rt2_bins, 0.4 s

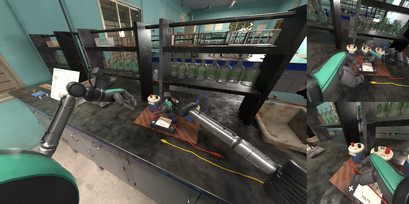R 577 237 99, -12 70 -70, 97 22 5, 0, tips 19 37 124, 17 57 125, 7 45 63, -11 43 56, -22 41 51. L 431 296 223, 18 -69 -70, -97 -25 0, 16, tips 15 -25 124, 15 -69 126, 6 -44 74, -10 -40 66, -22 -39 60. Base. Head 25 28. Camera 116 38 487, 76 37 -53, 42 -91 -3

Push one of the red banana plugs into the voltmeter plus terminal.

0 128 127 125 128 128 128 254 127 128 128 128 128 128 128 128 128 128 128 128 128 128 128 128 128 128 128 128 128 213 128 128 128 128 128 128 128 128 128 128 128 128 128 128 128 128 128 128 128 128
